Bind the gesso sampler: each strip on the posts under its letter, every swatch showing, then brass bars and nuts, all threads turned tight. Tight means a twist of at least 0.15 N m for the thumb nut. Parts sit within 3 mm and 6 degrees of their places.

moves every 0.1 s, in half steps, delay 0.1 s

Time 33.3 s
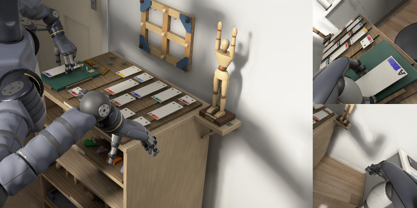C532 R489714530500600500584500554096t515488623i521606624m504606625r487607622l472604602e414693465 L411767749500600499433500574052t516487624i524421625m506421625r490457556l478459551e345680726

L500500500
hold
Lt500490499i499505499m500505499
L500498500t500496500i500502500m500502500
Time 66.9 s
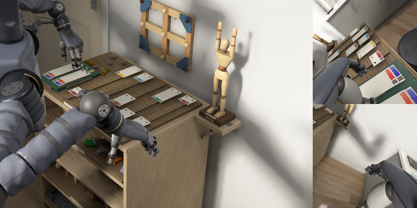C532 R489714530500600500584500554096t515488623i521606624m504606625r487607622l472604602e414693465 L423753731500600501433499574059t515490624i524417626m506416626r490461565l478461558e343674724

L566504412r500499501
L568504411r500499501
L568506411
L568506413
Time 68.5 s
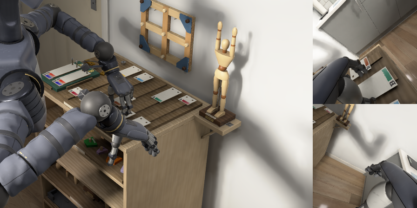C532 R489714530500600500584500554096t515488623i521606624m504606625r487607622l472604602e414693465 L474765664500600500433499574059t515490624i524417626m506416626r490460566l479461559e403703737

hold
hold
L500510500t500501500i500499500m500499500
L501522502
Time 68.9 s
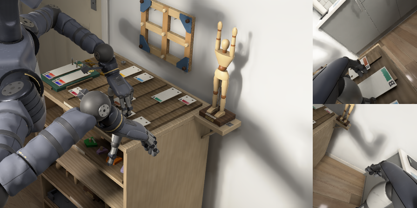C532 R489714530500600500584500554096t515488623i521606624m504606625r487607622l472604602e414693465 L474766664500600500433500574059t515490624i524416626m506416626r490460566l479461559e403703737

L501524502
L501520502
L502514499
L500508500
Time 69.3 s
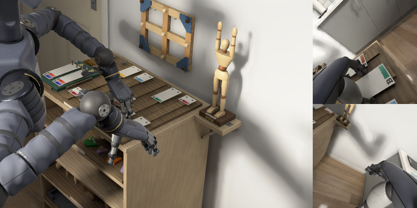C532 R489714530500600500584500554096t515488623i521606624m504606625r487607622l472604602e414693465 L474770664500600500433500574060t515491624i524416626m506416626r490460566l479461559e403705737

L500504500
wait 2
Lt500495500i500505500m500505500
hold
Lt500495500i500505500m500505500
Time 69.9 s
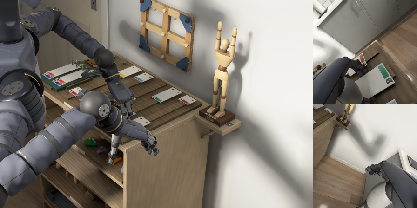C532 R489714530500600500584500554096t515488623i521606624m504606625r487607622l472604602e414693465 L474771664500600500433500574055t515488625i524419626m506418625r490460566l479461559e403705737

Lt500501500i500500499m500505500
Lm500505500
Lt500499500i500501500m500501500
Lt501493499i500503500m500502499r500500499
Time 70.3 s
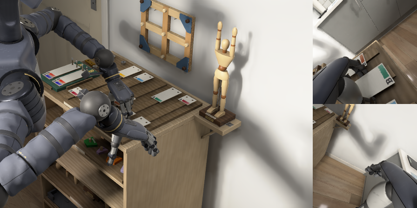C532 R489714530500600500584500554096t515488623i521606624m504606625r487607622l472604602e414693465 L474771664500600500433500574054t515488624i524420625m507419625r490460566l479461559e403705737

Lt501487499i500506500m500504499r500500497l500500498
Lt501486499i499507500m500506499l501500497
Lr500500497
Lt500487499i499508500m500508499r500500497l501499498
Ll501499498
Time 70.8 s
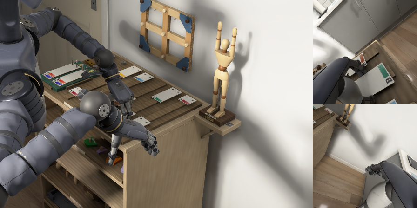C532 R489714530500600500584500554096t515488623i521606624m504606625r487607622l472604602e414693465 L474771664500600500433500574052t515486624i524420626m507420625r490460562l479461556e403705737

Lr500500497l500500498
Ll500500498
Lr500500497l500500498
L500498500
L500490500r499499498l500499498
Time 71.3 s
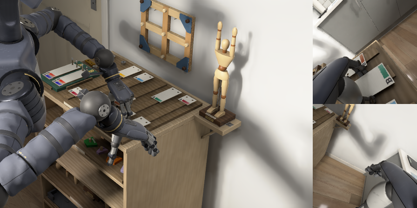C532 R489714530500600500584500554096t515488623i521606624m504606625r487607622l472604602e414693465 L474770664500600500433500574052t515487625i524420626m507420625r491460558l479460553e403705737

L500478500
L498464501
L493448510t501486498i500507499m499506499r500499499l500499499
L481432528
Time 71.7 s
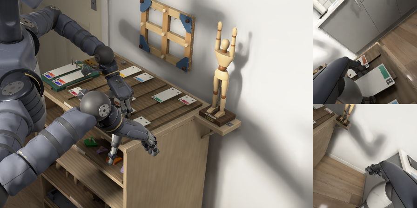C532 R489714530500600500584500554096t515488623i521606624m504606625r487607622l472604602e414693465 L473763665500600500433500574052t515487625i524421626m507420625r490459557l478459551e401702738

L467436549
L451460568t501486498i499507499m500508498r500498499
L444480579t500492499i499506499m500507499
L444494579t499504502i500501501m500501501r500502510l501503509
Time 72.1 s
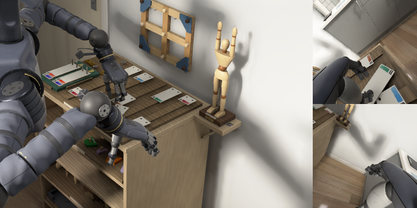C532 R489714530500600500584500554096t515488623i521606624m504606625r487607622l472604602e414693465 L465753677500600500433500574029t516472623i523428625m506428624r490457556l478458551e383692739

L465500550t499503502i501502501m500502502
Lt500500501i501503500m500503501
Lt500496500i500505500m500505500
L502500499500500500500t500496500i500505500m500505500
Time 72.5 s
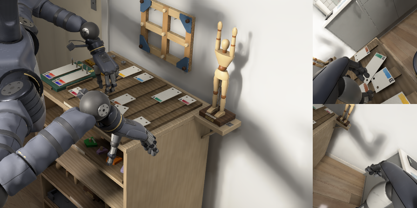C532 R489714530500600500584500554096t515488623i521606624m504606625r487607622l472604602e414693465 L459753685500600500433500574026t515473624i524432625m506432625r490460566l479461560e376688739

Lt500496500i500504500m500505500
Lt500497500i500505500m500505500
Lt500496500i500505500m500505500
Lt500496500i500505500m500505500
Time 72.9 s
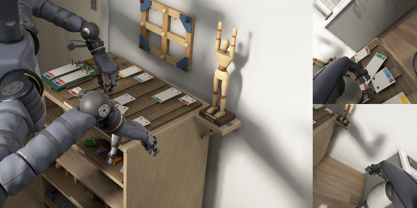C532 R489714530500600500584500554096t515488623i521606624m504606625r487607622l472604602e414693465 L459753685500600500433500574015t515468624i524438625m506438625r490460566l479461560e375688739

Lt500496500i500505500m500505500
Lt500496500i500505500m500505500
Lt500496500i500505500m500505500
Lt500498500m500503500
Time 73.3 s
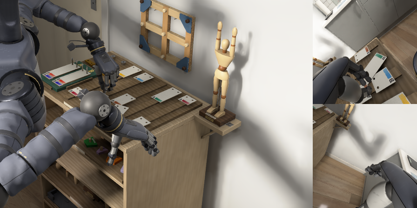C532 R489714530500600500584500554096t515488623i521606624m504606625r487607622l472604602e414693465 L459753685500600500433500574004t515463624i524444626m506445626r490460566l479461560e375688739

L504506491500494500500t500510500i500488500m500488500
L507512475502484501500t500519500i501477501m500481500
L513520452503474503500t500525500i501475500m500479500
L519528430503468503500t500520500i499481499m500480500
